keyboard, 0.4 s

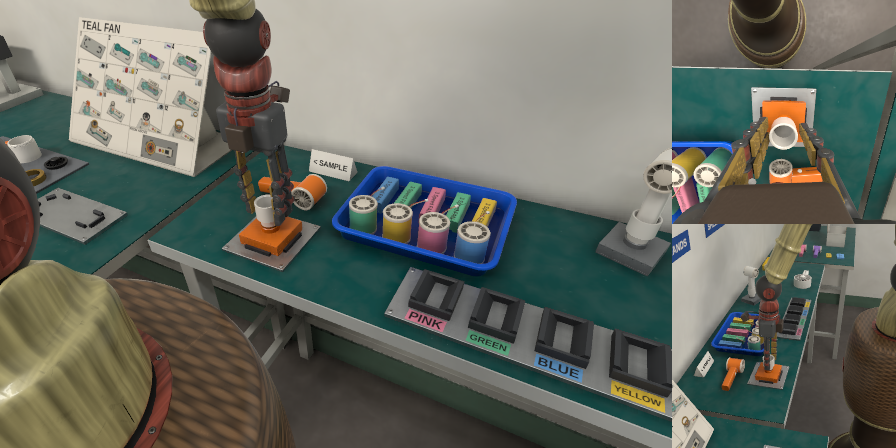R -136 438 618, 0 100 1, -91 0 41, 50. Camera 515, -3 62 79, 100 4 0

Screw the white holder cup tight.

> e2 x18
